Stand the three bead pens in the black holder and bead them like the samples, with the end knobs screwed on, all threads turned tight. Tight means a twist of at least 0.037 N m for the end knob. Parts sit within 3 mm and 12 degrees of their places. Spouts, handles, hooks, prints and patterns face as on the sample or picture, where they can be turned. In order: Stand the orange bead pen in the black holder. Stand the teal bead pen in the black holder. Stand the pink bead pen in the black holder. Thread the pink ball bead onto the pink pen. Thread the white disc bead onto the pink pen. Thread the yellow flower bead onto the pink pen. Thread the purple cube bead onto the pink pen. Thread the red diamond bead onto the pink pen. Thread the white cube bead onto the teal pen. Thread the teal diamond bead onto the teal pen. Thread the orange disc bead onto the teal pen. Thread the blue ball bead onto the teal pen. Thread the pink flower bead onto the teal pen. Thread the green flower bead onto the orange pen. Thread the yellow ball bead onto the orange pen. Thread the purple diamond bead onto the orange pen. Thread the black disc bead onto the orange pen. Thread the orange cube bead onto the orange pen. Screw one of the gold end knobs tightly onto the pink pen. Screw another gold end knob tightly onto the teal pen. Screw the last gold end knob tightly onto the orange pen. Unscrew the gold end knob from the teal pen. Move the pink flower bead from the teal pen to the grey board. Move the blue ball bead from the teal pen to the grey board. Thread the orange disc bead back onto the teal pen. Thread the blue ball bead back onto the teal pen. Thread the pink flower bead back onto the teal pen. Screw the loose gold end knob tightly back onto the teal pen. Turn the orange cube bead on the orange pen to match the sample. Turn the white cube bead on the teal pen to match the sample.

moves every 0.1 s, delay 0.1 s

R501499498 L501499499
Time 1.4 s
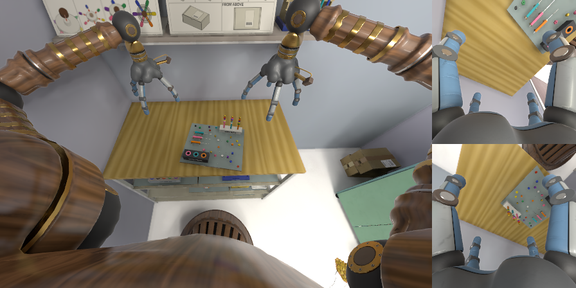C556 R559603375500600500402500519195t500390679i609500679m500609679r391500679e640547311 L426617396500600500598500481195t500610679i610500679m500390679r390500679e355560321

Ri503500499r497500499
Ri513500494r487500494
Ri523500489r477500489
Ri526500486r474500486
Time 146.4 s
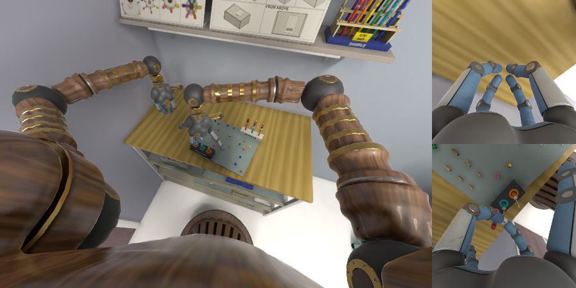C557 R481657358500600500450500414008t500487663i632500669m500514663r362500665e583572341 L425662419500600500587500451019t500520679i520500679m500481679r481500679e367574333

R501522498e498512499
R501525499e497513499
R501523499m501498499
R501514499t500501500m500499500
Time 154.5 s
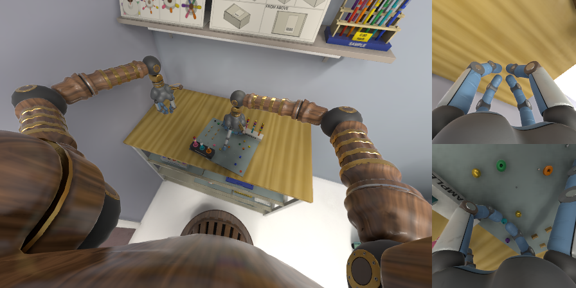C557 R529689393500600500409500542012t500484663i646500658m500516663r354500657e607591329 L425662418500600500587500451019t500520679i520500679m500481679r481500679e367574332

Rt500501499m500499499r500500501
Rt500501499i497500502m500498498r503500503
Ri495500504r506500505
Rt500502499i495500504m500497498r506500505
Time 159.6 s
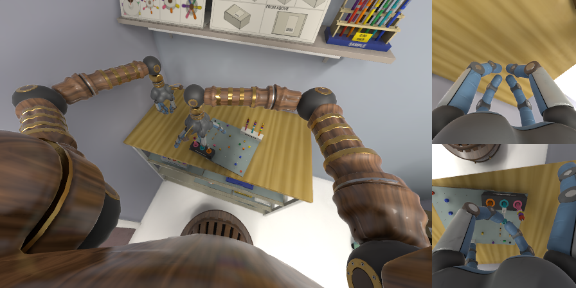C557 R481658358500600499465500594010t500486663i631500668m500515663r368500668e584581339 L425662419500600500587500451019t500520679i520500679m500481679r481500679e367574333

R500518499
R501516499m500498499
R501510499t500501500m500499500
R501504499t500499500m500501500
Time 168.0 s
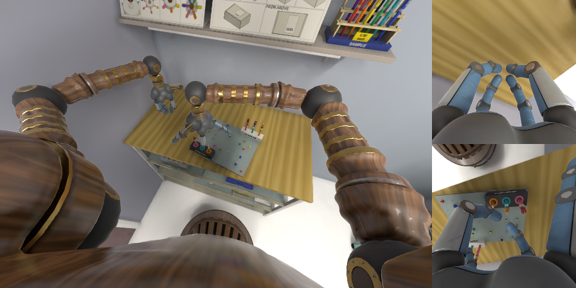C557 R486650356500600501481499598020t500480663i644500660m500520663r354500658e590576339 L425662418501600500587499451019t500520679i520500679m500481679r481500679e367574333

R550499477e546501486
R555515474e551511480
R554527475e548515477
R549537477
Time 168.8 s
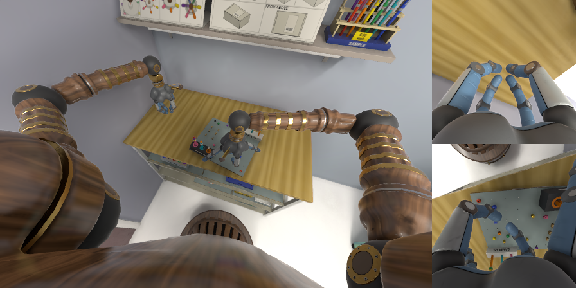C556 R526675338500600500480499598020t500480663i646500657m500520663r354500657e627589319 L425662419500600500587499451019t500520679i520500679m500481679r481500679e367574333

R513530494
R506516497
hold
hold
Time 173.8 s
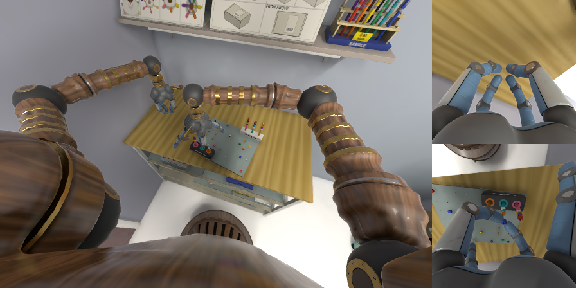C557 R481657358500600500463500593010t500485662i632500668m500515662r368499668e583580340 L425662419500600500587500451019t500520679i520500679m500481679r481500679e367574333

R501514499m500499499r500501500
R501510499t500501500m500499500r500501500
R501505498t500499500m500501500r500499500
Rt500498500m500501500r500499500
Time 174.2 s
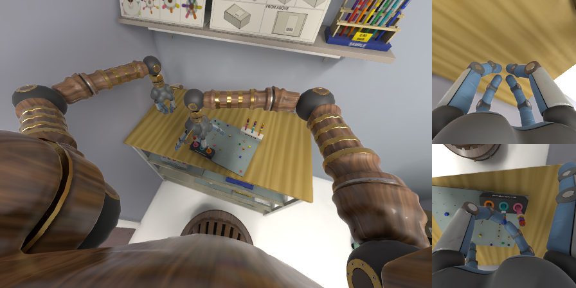C557 R481662358500600500463500593011t500485663i632500668m500515662r368500668e583581339 L425662419500600500587500451019t500520679i520500679m500481679r481500679e367574333

R501499499t500497500m500502500
Rt500497500m500503500
R501499499i504500497m500503500r496501497
R501497499i509500494r491501494
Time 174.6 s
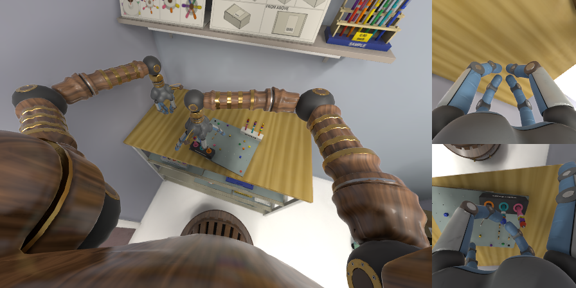C557 R481662358500600500463500593016t500482663i632500668m500517662r368499668e583581339 L425662419500600500587500451019t500520679i520500679m500481679r481500679e367574333

R503486500500496500500t500499500i511500492m500502500r489501492
R506476502500491500500i509500493r491500493
R511481504500483500500i505500496r494500495
R515492507500475500500i503500497e508490500
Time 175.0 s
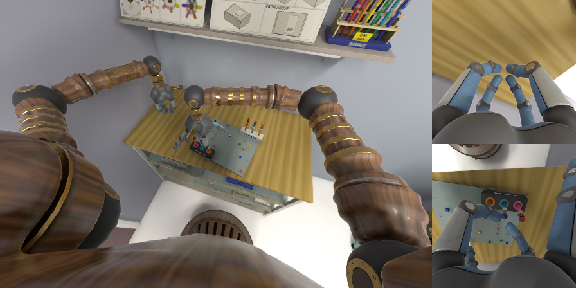C557 R482655359500600500453500588019t500480663i643500660m500519662r357500661e586577340 L425662419500600500587499451019t500520679i520500679m500481679r481500679e367574333

R518499509500468500500e510492499
R521504511500464500500e514497497
R522518512500463500500i501500499e513504496
R521532511500464500500e509511496
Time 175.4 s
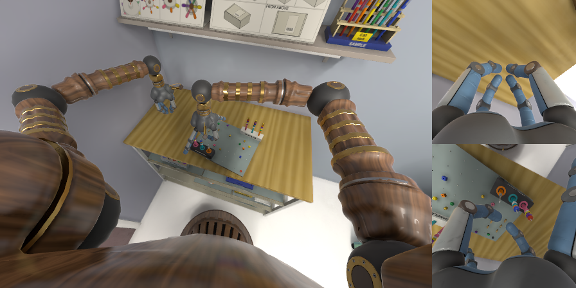C557 R491657364500600500416500554020t500480663i645500658m500520662r354500658e592576338 L425662419500600500587499451019t500520679i520500679m500481679r481500679e367574333

R518544509501468500500e507519495
R516550508501474500500e503523495
R511544505501482500500e499522496
R506532501501491500500e498517497
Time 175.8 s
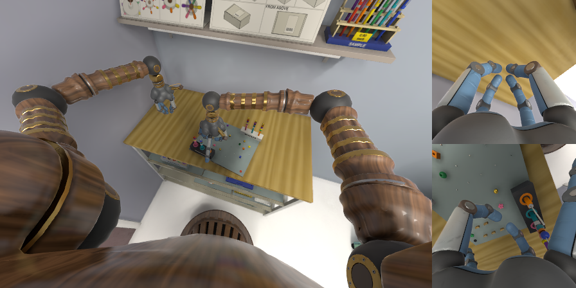C557 R498677369500600500401500512020t500480663i645500658m500520662r354500658e595584336 L425663419500600500587500451019t500520679i520500679m500481679r481500679e367574333

R502516499501497500500
R501504499
hold
hold
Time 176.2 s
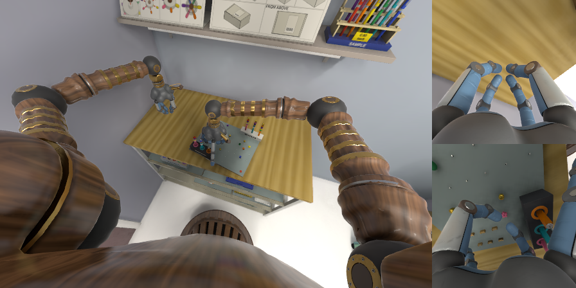C557 R499683369500600500400500506020t500480663i645500658m500520662r354500658e595586336 L425662418500600500587500451019t500520679i520500679m500481679r481500679e367574333

R500499499500500500500
hold
R501502498
R501508498
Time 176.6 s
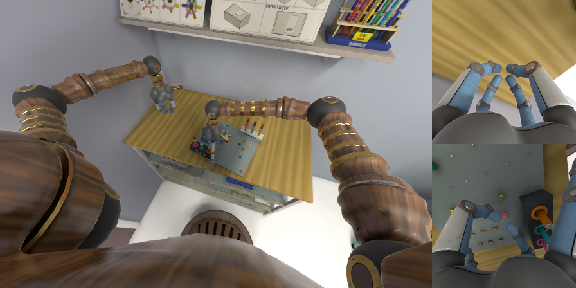C557 R499684369500600500400500506020t500480663i645500658m500520662r354500658e594587336 L425662419500600500587499451019t500520679i520500679m500481679r481500679e367574333

R500511498
R500510498499500500500
R501507499t500505500m500496500
R501503499
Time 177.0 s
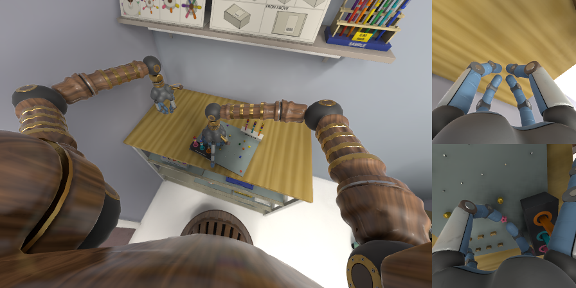C557 R499688369500600499400500506019t500481663i645500658m500519662r354500658e593590335 L425662419500600500587500451019t500520679i520500679m500481679r481500679e367574333

Rt500505500m500495500
Rt500503500m500495500
Rt500502499i498500502m500497498r501500501
Ri493500505r504500503
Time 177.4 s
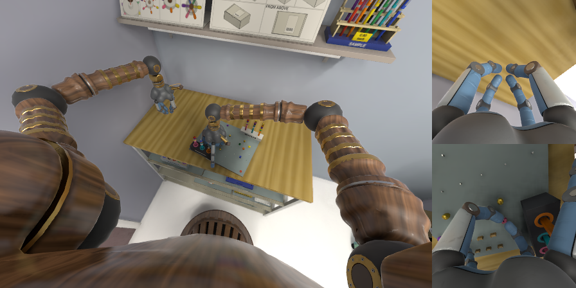C557 R499689369500600499400500506009t500486663i645500658m500514663r354500658e593590335 L425662419500600500587500451019t500520679i520500679m500481679r481500679e367574333

Rt500503499i492500506m500497498r505500504
Rt500502499i492500506m500498499r505500504
R500498499i495500504r507500505
R500495499i496500503r507500506
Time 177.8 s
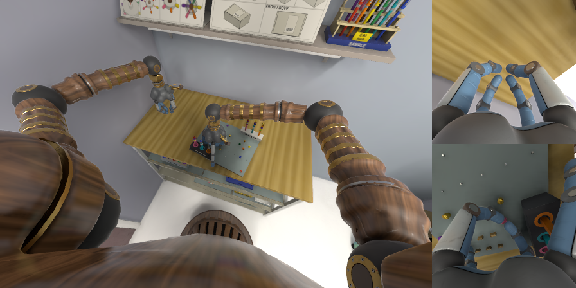C557 R499688369500600499400500506008t500487663i637500665m500515662r361500663e593590335 L425662419500600500587500451019t500520679i520500679m500481679r481500679e367574333

R501492499i495500503r507500505
R501486499501501500500
R499477498500503500500i498500502r500500499e500488503
R496465496500508500500r501500500e500483504
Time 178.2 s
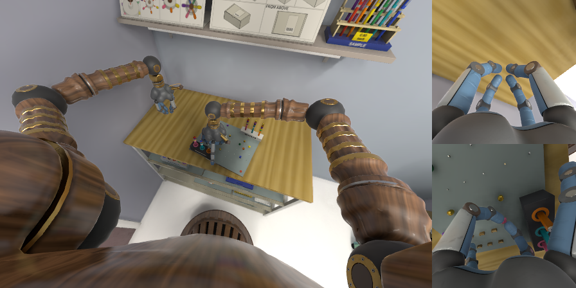C557 R498682368500600500400500509008t500487663i632500668m500515662r367500668e594586336 L425662418500600500587500451019t500520679i520500679m500481679r481500679e367574333

R492454494500516500500e498479505
R490449492500522500500e496480505
R487450491500526500500e493481505
R485456489499530500500e490485505
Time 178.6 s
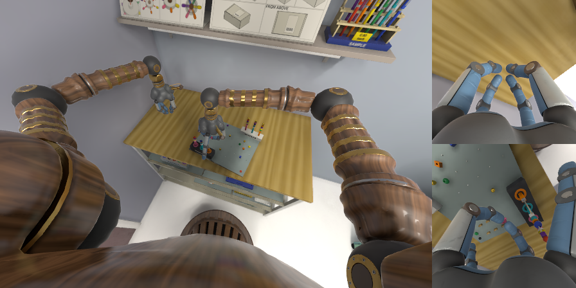C557 R494661366500600501408500540008t500487663i632500668m500515662r368500668e594577338 L425662419500600500587499451019t500520679i520500679m500481679r481500679e367574333

R484462489499532500500e488487505
R484472489499533500500e485491505
R484483489500533500500e485497504
R484493489500532500500e486502503
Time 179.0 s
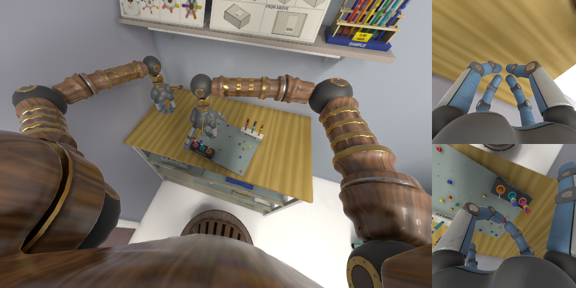C557 R486648361500600500439500580008t500487663i632500668m500515662r368500668e588572340 L425662419500600500587499451019t500520679i520500679m500481679r481500679e367574333

R486498490500529500500e484504503
R489501492500522500500e487506502
R493504494500514501500e492506501
R498505496500507501500e497505500
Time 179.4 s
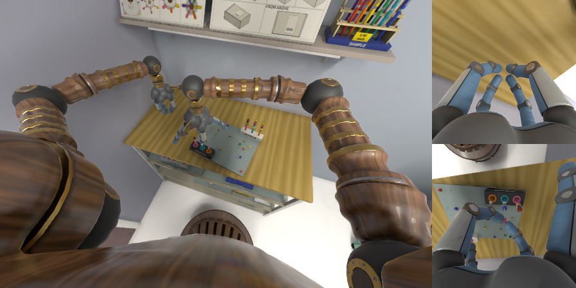C557 R481649358500600500471500596008t500487663i632500668m500515662r368500668e584574340 L425662419500600500587500451019t500520679i520500679m500481679r481500679e367574333

Re498503500
hold
R501499499500500500500
hold
R500503499500502500500
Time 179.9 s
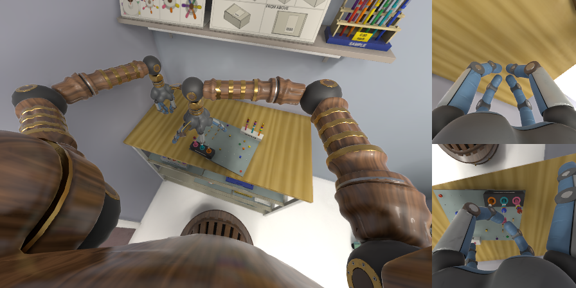C557 R481650358500600500473500596008t500487663i632500668m500515662r368500668e584574340 L425662419500600500587500451019t500520679i520500679m500481679r481500679e367574333

R499510499500507500500
R500512498500507500500
R501509498501503500500
R501508499501501500500
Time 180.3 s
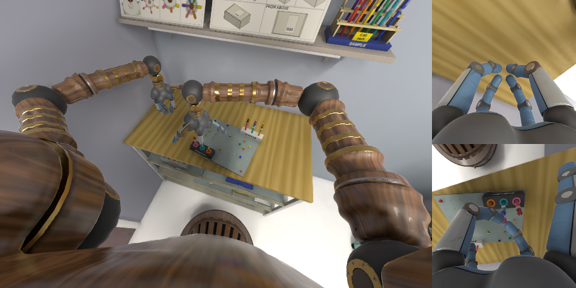C557 R481654358500600500480500598008t500487663i632500668m500515662r368500668e583577340 L425662419500600500587499451019t500520679i520500679m500481679r481500679e367574333

R501509499
R501507499t500501499m500499499
R501504499t500501500m500499500
R501502498t500499500m500501500
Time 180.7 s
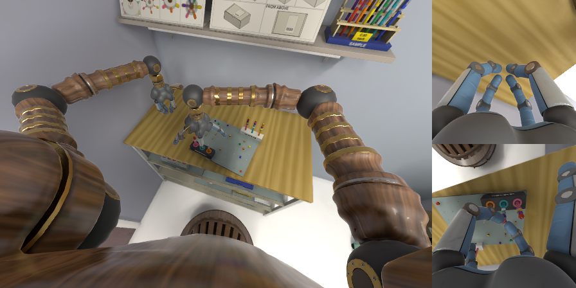C557 R481657358500600500480500598008t500487662i632500668m500515662r368500668e583579340 L425662419500600500587500451019t500520679i520500679m500481679r481500679e367574333

Rt500498500m500502500
Rt500497500m500503500
R500499499t500494500i506500496m500505500r494500496
Ri510500493r490500493
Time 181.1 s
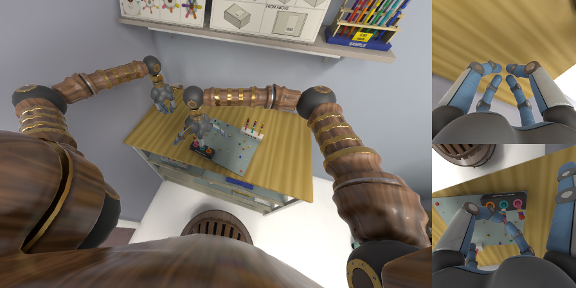C557 R481658358500600500480500598013t500485663i632500668m500517662r368500668e583579340 L425662419500600500587500451019t500520679i520500679m500481679r481500679e367574333

Ri510500492r490500492
Ri507500494r492500494
R502492501500501500500i505500496r495500496
R505481507500503500500
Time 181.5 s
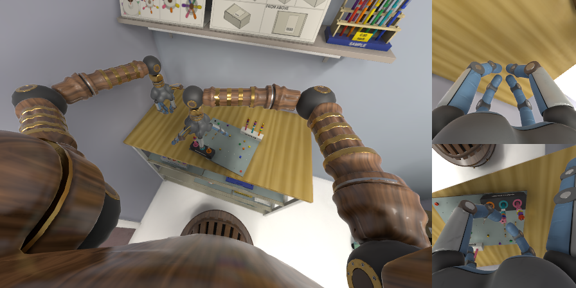C557 R480657358500600500481500598020t500480663i641500662m500520662r356500659e583579340 L425662419500600500587500451019t500520679i520500679m500481679r481500679e367574333

R510478517500507500500i504500496r499500499e504487501
R515486528500511500500e506491500
R519494540500516500500e506497499
R524499549500520500500e504501499
